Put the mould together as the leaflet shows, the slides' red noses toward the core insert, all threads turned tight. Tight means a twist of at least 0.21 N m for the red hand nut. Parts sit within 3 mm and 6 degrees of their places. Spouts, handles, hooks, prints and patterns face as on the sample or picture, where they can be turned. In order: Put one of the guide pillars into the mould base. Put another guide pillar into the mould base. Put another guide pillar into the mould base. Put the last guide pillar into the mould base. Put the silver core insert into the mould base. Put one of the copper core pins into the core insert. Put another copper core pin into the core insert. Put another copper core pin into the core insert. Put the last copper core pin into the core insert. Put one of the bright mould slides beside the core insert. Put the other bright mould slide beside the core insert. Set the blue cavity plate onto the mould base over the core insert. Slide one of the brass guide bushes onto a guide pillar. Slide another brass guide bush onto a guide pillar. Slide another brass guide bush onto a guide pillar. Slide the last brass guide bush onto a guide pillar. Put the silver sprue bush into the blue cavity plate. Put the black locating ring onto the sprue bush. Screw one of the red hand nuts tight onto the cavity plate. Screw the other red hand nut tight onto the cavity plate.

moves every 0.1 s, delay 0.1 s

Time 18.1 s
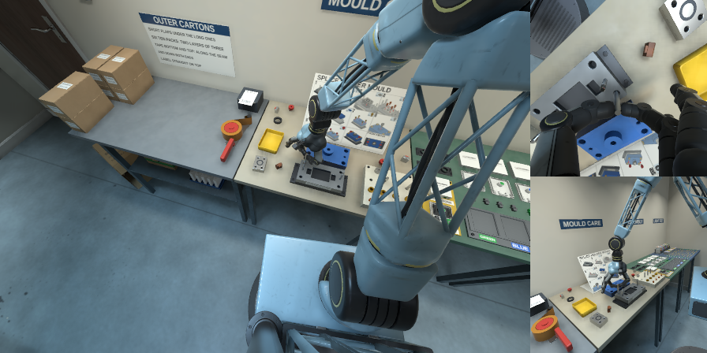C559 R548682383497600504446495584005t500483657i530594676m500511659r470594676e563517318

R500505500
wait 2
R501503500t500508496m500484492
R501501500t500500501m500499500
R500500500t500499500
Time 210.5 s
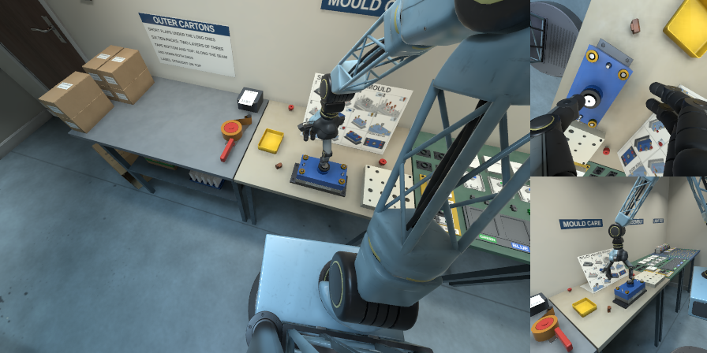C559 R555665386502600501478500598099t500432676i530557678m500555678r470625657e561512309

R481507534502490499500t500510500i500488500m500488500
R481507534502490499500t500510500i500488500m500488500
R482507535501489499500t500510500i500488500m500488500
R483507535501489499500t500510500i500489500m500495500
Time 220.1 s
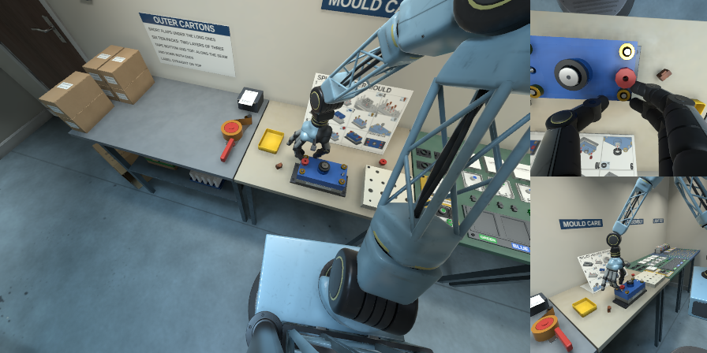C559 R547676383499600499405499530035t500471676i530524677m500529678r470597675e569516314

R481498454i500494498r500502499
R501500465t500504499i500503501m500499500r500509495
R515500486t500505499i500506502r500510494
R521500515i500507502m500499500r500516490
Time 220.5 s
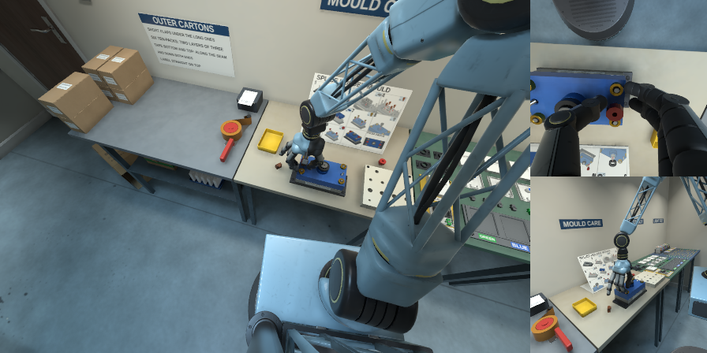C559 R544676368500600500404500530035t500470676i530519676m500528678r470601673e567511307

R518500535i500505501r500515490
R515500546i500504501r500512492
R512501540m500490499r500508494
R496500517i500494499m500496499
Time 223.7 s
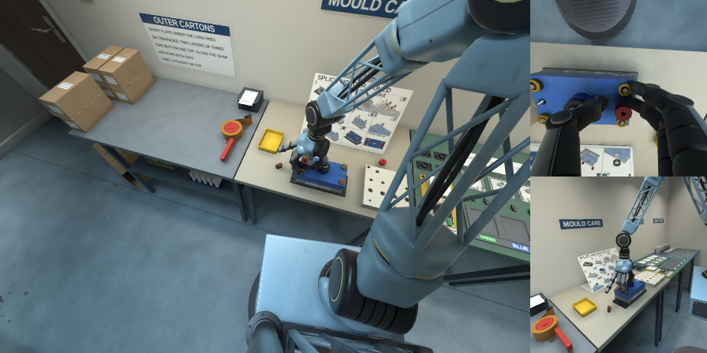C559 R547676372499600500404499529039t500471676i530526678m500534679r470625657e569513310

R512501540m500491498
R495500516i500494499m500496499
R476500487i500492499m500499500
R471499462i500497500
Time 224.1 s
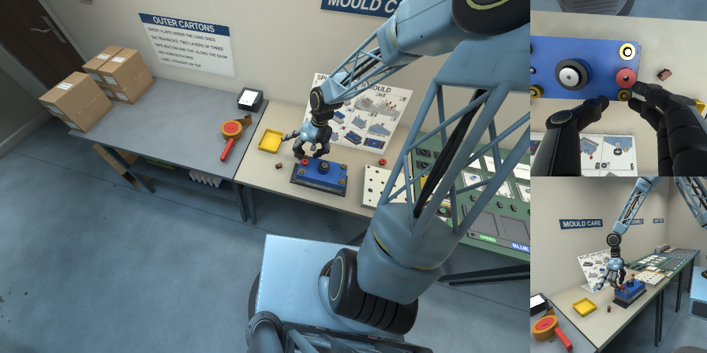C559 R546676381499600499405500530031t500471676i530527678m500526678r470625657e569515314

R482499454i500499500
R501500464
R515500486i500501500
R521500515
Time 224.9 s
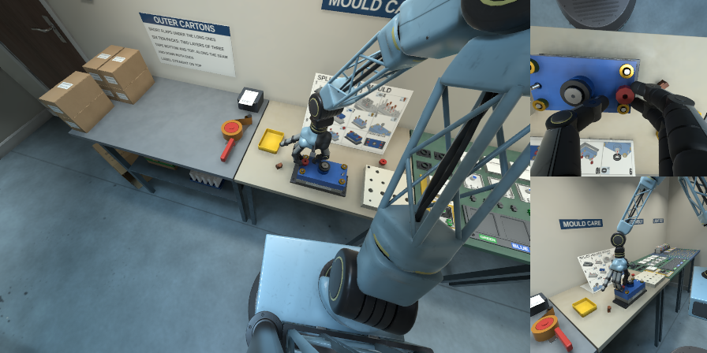C559 R550676381499600499404500529034t500471676i530534679m500528678r470624657e571516315

R478500492i500492499m500499500
R478499486i500497499
Ri500499500
R500501500
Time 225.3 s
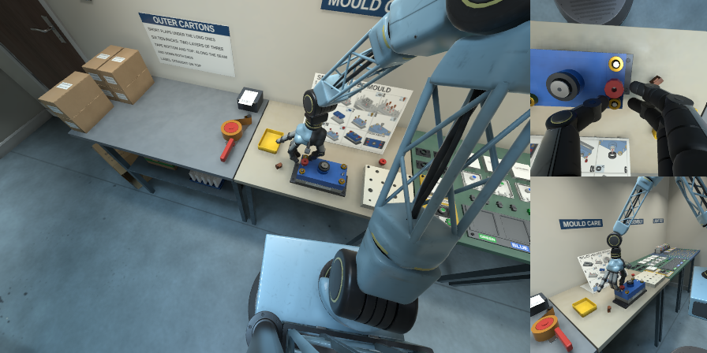C559 R544676381500600500405500530032t500471676i530526678m500526678r470625657e568515314

Ri500501500
R498500495
R493500476
R491499460
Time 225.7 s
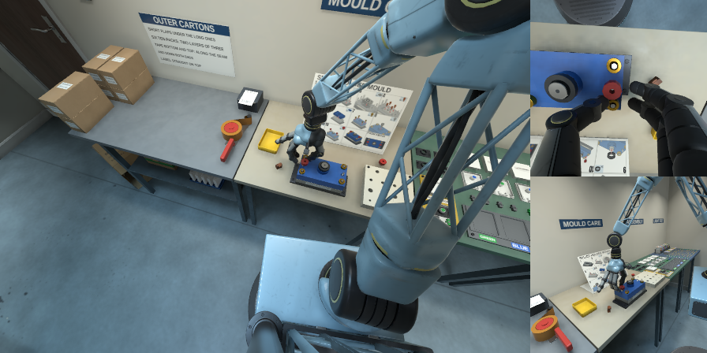C559 R544676379500600500405500530032t500471676i530526678m500526678r470624657e567514312

R500499463
R514500485t500505499
R521501515t500502499
R518500535
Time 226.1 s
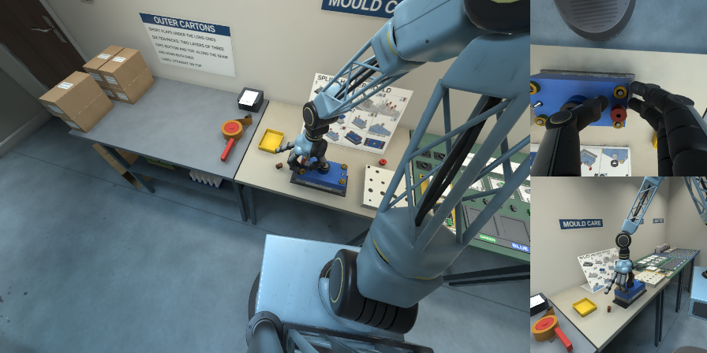C559 R546676369500600500404500530032t500471676i530527678m500527678r470624657e568512308

R515500546
R513501541m500491498
R495500516t500499500i500494499m500496499
R476500486i500492499m500499500
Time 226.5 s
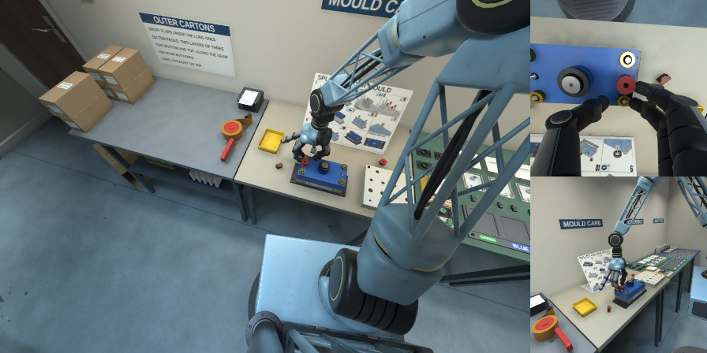C559 R551676384499600499405500530031t500472675i530530679m500526678r470624657e571516316

R470499461i500497499
R481499454i500499500m500501500
R500500464
R515500486t500506499
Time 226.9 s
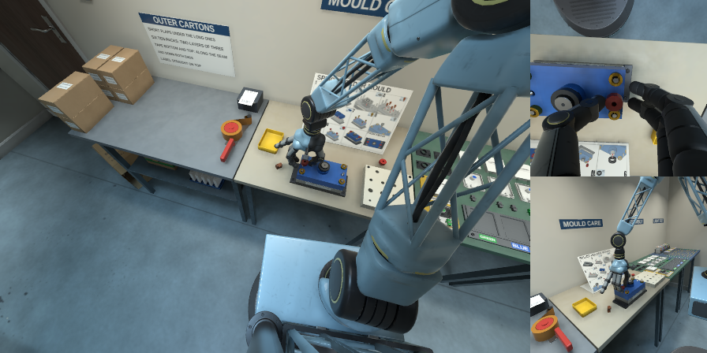C559 R542676370500600500404500529035t500468676i530526678m500526678r470624657e565511307

R521500515t500502500
R518500535
R515500547
R512501541m500491498
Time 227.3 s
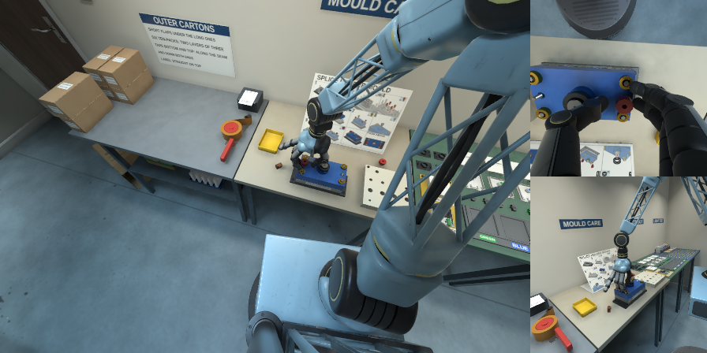C559 R549676377500600500404500529037t500471676i530528678m500532679r470624657e570514313

R496500516
R477500486i500493498m500499500
R470499462i500498499
R481499454
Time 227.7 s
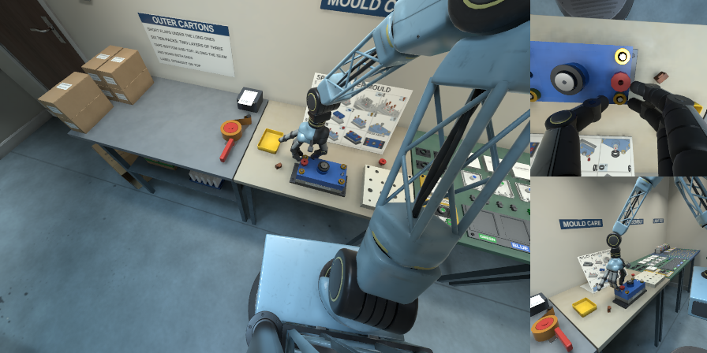C559 R545676379500600500405500530032t500471676i530526678m500526678r470624657e567514312

R501500464t500504499
R515500486t500506499
R521500515t500502499
R518501535t500501500
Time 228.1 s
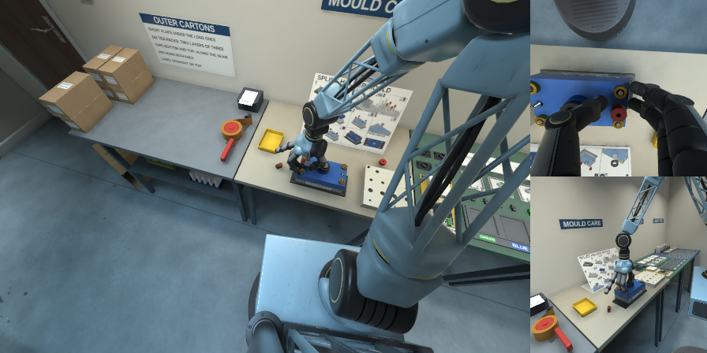C559 R546676369500600500404500530032t500471676i530526678m500527678r470624657e568512308

R515500547
R512501541m500491498
R496499516i500494499
R477500486i500493499m500499500
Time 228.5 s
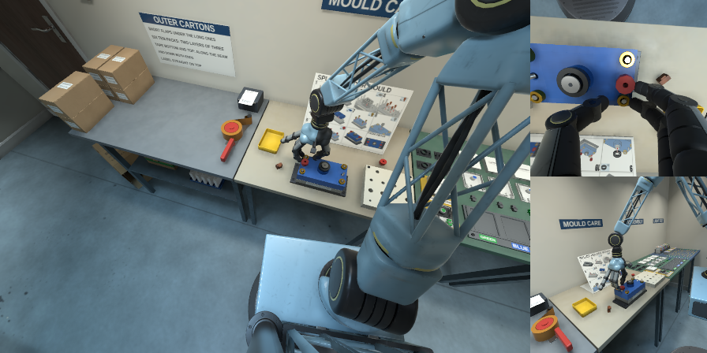C559 R551676384499600499405500530032t500471676i530530678m500527678r470624657e570516315

R470499462i500497500
R481499455i500499500
R500500464i500501500
R515500485t500506498i500501500
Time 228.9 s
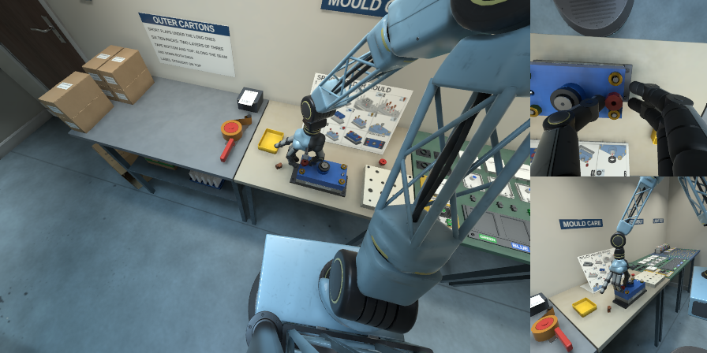C559 R542676370500600500404500529035t500468677i530526678m500526678r470624657e565511307

R521501515t500502499
R518500535
R515500547
R513501541m500491498
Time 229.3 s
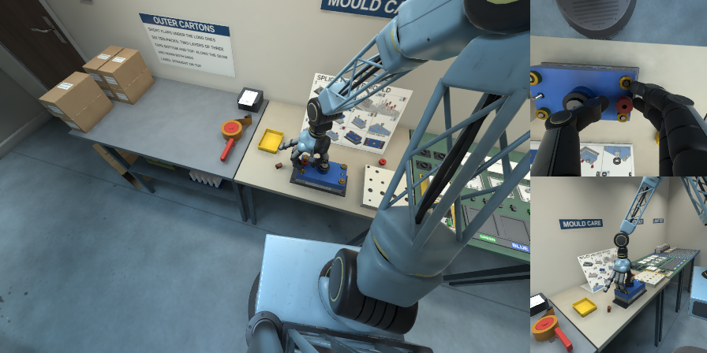C559 R549676377500600500404500529036t500471676i530528678m500531679r470624657e570514313

R496500516i500494499m500497499
R476499486i500493499m500499500
R470498462
R481499455i500499500
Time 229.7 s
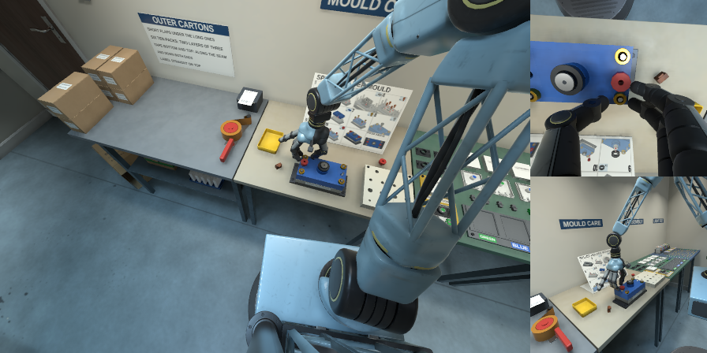C559 R544676379500600500405500530032t500471676i530526678m500526678r470625657e567514312

R501501464
R515500485t500506499i500501500
R521500514t500502500
R518500535
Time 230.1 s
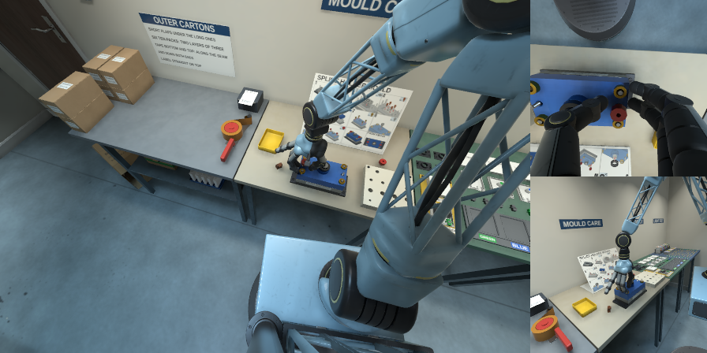C559 R546676369500600500404500530032t500471676i530526678m500526678r470624657e567512308

R515500547
R513501541m500491498
R496500516i500494499m500497499
R476500487i500492498
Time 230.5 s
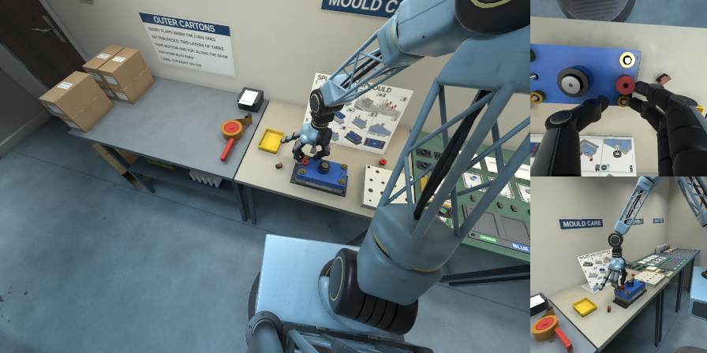C559 R551676384499600499405500530032t500471676i530530679m500526678r470624657e570516315

R470499462i500497499
R480499456500498500500
R498499473499492500500
R509498500500486500500t500506498i500501500
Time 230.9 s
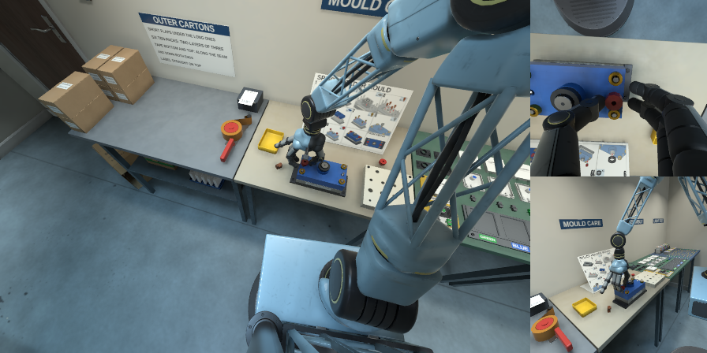C559 R542676370500600500404500527035t500468677i530526678m500526678r470624657e565512309

R512499518500484500500t500503499
R508500520499485500500t500501500
R501500512500490500500
R500500505
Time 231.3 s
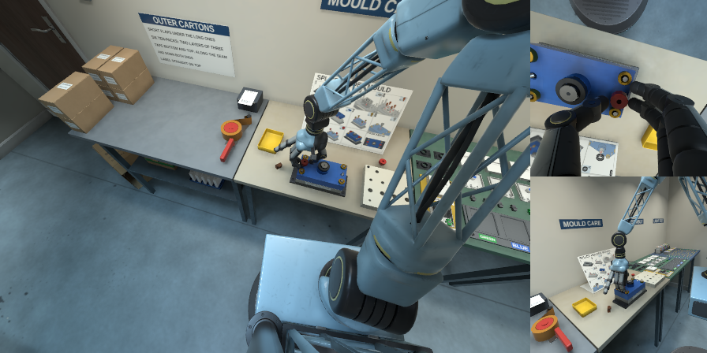C559 R545675376500600499400500506032t500471676i530527678m500526678r470624657e570514312

hold
hold
R500501500t500502500i500499500m500498500
R500501499t500505500i500496500m500495500
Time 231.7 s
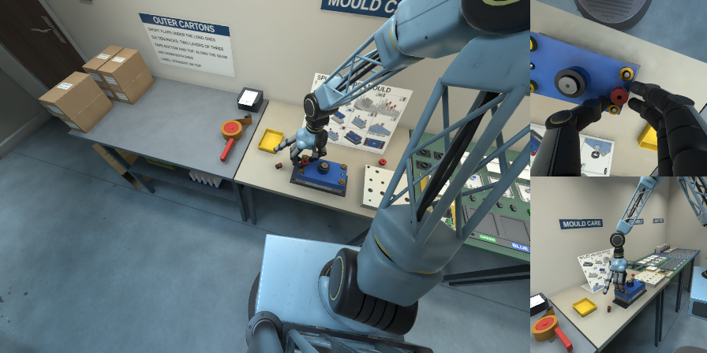C559 R545675377500600500400500505032t500471676i530527678m500526678r470624657e570514312

R500502499
Rt500505500i500496500m500495500
Rt500502500i500496500m500501500
R500501500500501500500t500499500i500496500
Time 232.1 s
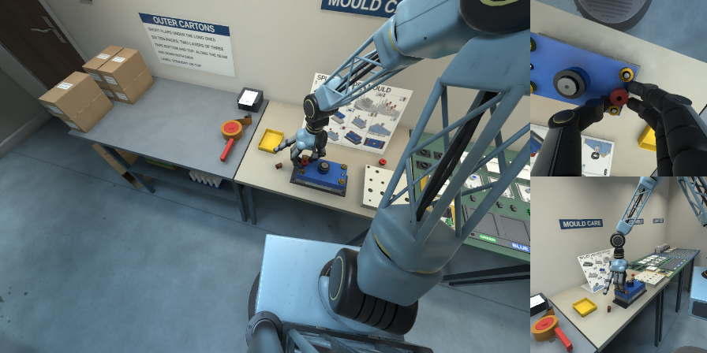C559 R545676376500600500400500505025t500475676i530523678m500523678r470624657e570514312

R501501499500506500500t500499500i500496501
R501501499500512500500i500496501
R501500500500514500500i500495500
R501500500500515500500i500494500
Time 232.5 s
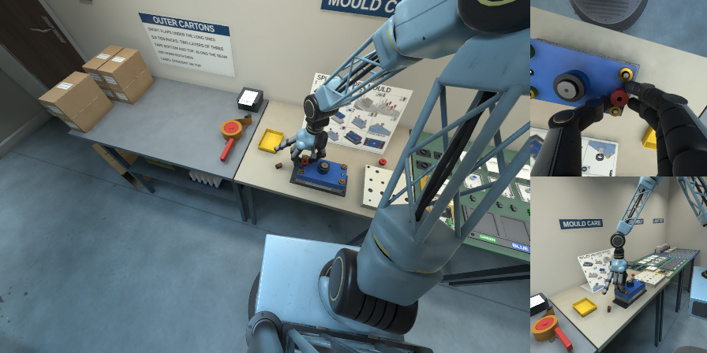C559 R546676376500600500402500518027t500474676i530517679m500525678r470624657e569514312

R501500500500515500500i500494500
R502500499500515500500t500507498i500495498m500495499
R502500500500515500500t500519493i500488494m500485495r500497503
R502500500500514500500t500530486i500479489m500477491r500493506
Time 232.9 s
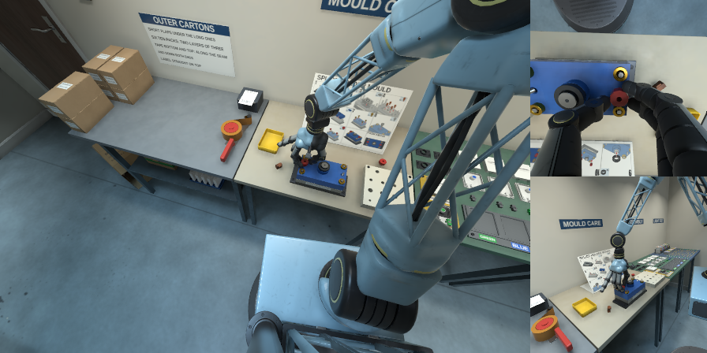C559 R546676376500600500407500537025t500476676i530514678m500524678r470624657e567513312

R501500500500514500500t500531485i500477489m500475490r500491508
R501499500500515500500t500531485m500474490r500492506
R501499500500515500500r500492506
R501499500500515500500r500493505
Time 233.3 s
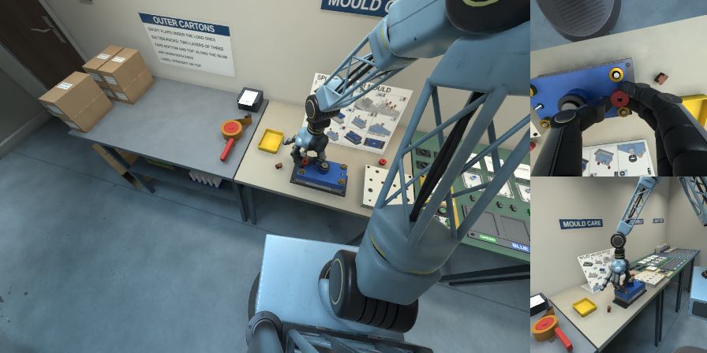C559 R547677376500600500417500555021t500479675i530511677m500523677r470613666e565513311

R501499500499515500500
R501499500499516500500
R501499500500516500500
R501499500500515500500
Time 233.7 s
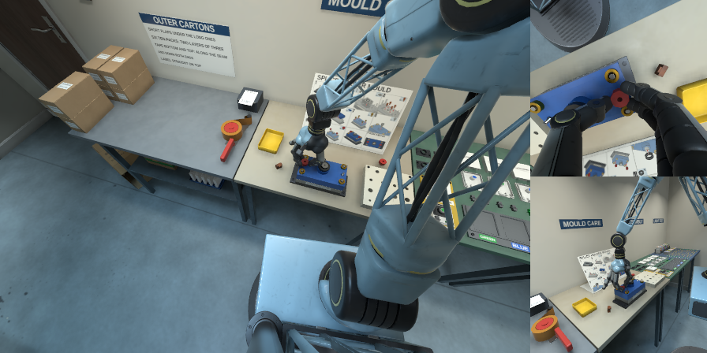C559 R547677375500600499430500571021t500479675i530511677m500523678r470606671e563513311

R501499500500510500500
hold
hold
R501499501500508500500i500481491m500472489r500502499
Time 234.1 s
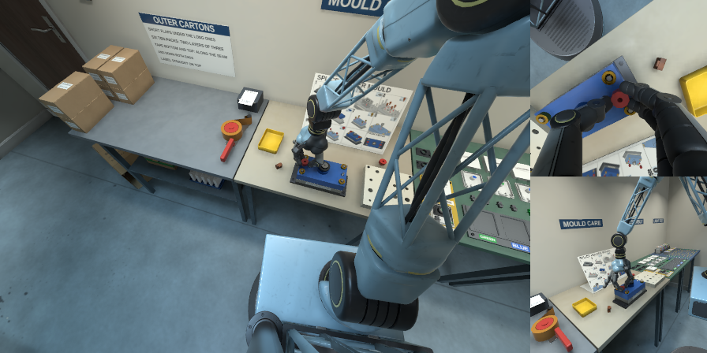C559 R547677375499600500438500579022t500479675i530510677m500524678r470606672e562513311

R501499501500514500500
R502499501500518500500
R502499500500518500500
R502499500500518499500i500484491m500472488
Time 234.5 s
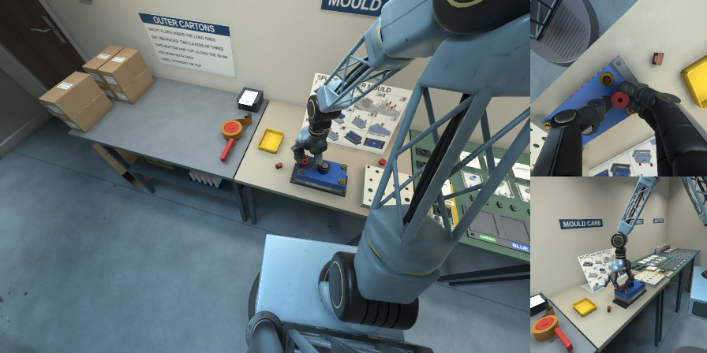C559 R547677375499600500454500589022t500479675i530508676m500524678r470608671e560512310

R502498501500518500500
R502498502500512500500i500487493
hold
Ri500489494m500470487
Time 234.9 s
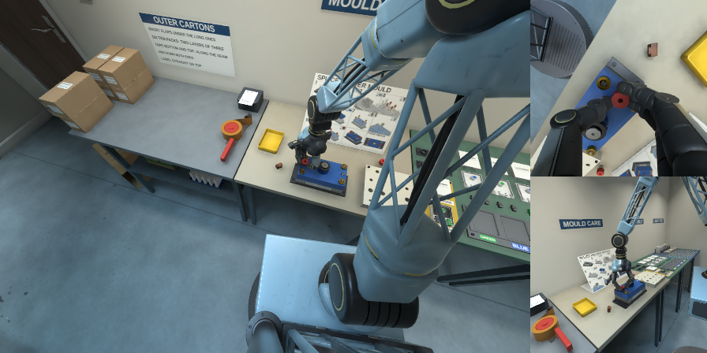C559 R547677374500600500471500596022t500479675i530505675m500524678r470608670e558512310

hold
Rt500523490i500492496m500477491
Rt500508497i500497499m500492498
R502497502t500499500i500501500m500500501
Rm500501500
R503497502
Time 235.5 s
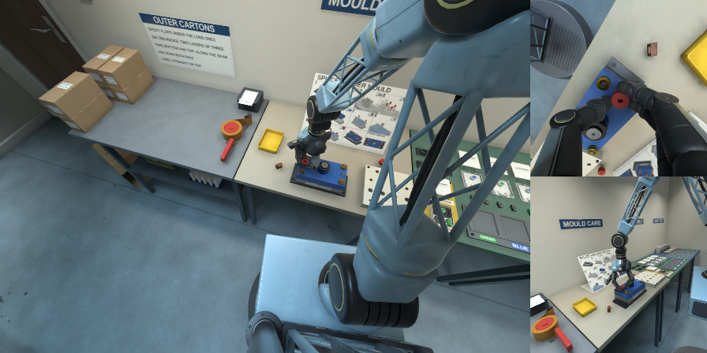C559 R547676374500600500471500596025t500477675i530506676m500525678r470608670e558512309

R503497502t500500499i500502499m500501499
R503496502t500498500i500504500m500503500
R503495502t500493500i500512501m500506500r500505496
R503493502t500488500i500523501m500510500r500508494
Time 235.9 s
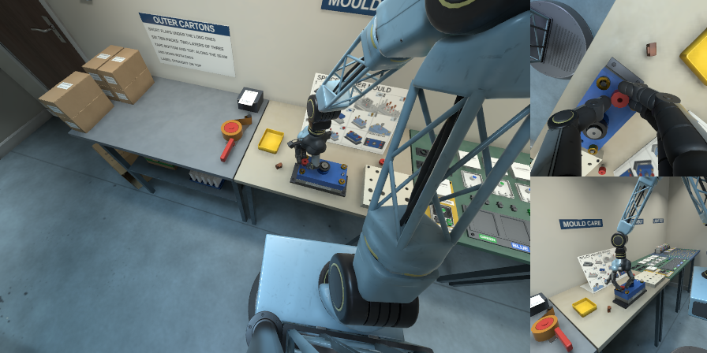C559 R547675374500600500472500596034t500472675i530513676m500530678r470609669e558512309

R503486501t500487500i500530501r500513490
R503478500499501500500t500493500m500504500r500512491
R515475502500507500500t500498500i500508501r500509493
R531479505500514500500t500501500i500498501m500498500r500505496
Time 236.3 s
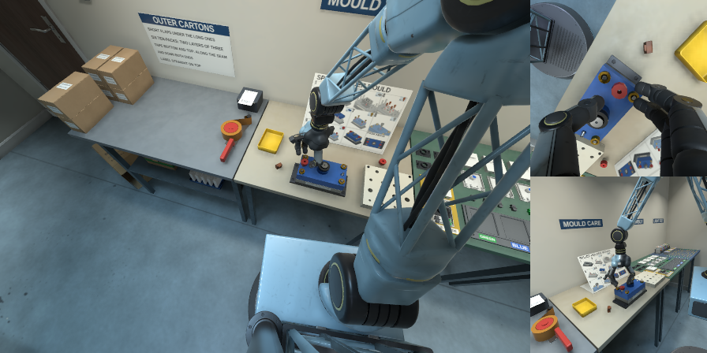C559 R550668375500600500475500597049t500463676i530538677m500536678r470622659e559509303

R550492509500522500500m500497500
R561505510500527500500
R568513511500531500500r500501499
R568515511501533500500r500502498
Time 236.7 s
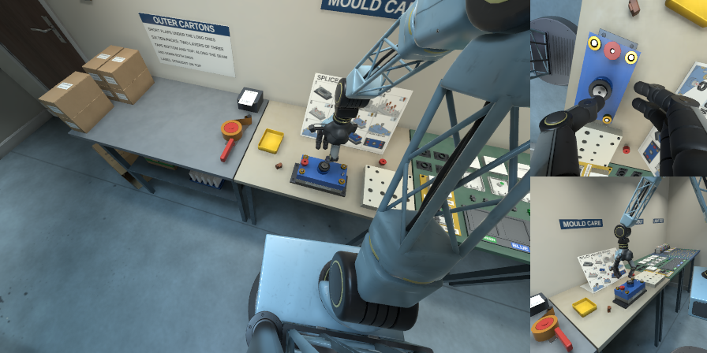C559 R573668379499600500512500599046t500464676i530533678m500533678r470623659e565510305

R567516510501534499500
R565516510501535499500
R565516510500535499500r500503497
R565516510500534499500
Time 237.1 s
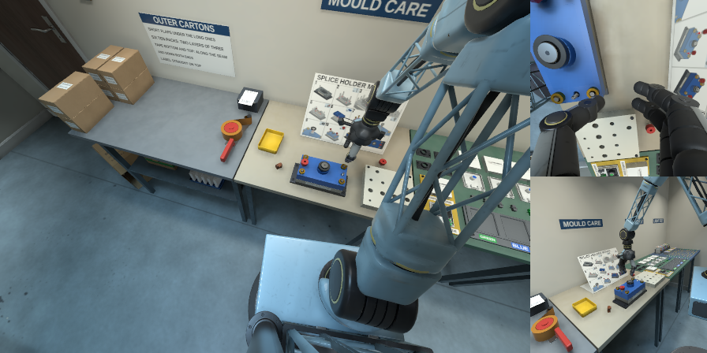C559 R601674383500600500559500581046t500464676i530533678m500533678r470622659e573516315

R566517511501534498500
R566517511501533498500
R565518510501531498500
R561521510500528499500
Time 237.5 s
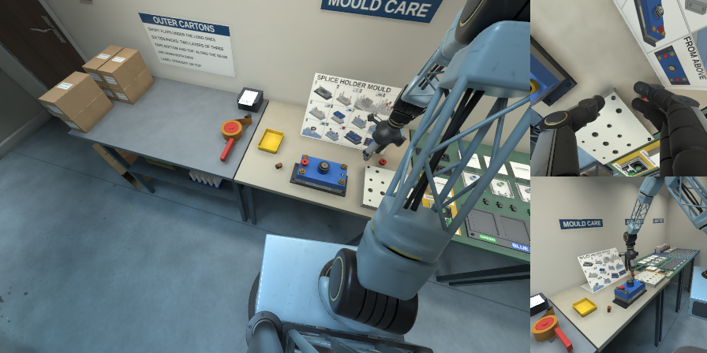C559 R631682388502600500592499540046t500464676i530533678m500533678r470622659e582525326

R547523508500521499500
R532522505501515499500
R515514502501508498500
hold
